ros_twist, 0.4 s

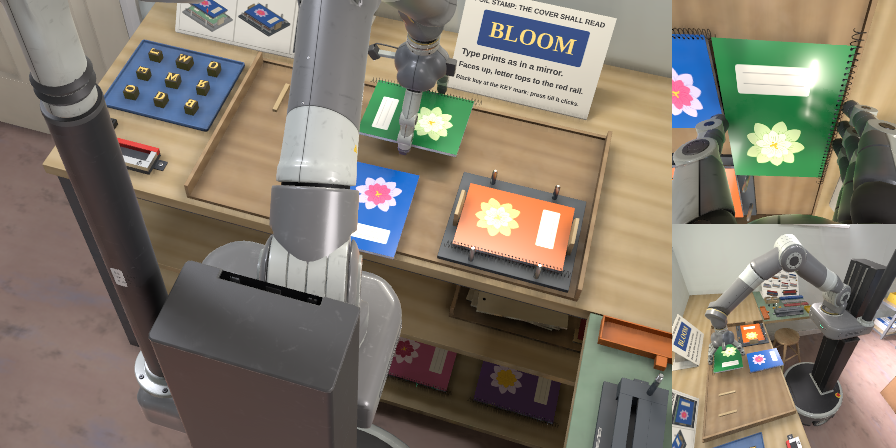R 687 3 83, 2 0 -100, 100 -1 2, 150, tips 0 -88 177, 30 86 179, 0 86 179, -30 86 178. Base. Camera -469 -213 1303, 56 19 -81, 31 -95 -1

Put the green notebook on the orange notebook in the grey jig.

twist: {linear: {x: -0.047, y: -0.064, z: 0.030}, angular: {x: 0.00, y: 0.00, z: 0.00}}
gripper: {position: 0.135}
thumb: {thumb_x: 0.000, thumb_y: 0.000, thumb_z: 0.000}
index: {index_x: 0.000, index_y: 0.000, index_z: 0.000}
middle: {middle_x: 0.000, middle_y: 0.000, middle_z: 0.000}
ring: {ring_x: 0.000, ring_y: 0.000, ring_z: 0.000}
cmd_vel: {linear: {x: 0.000, y: 0.000}, angular: {z: 0.000}}
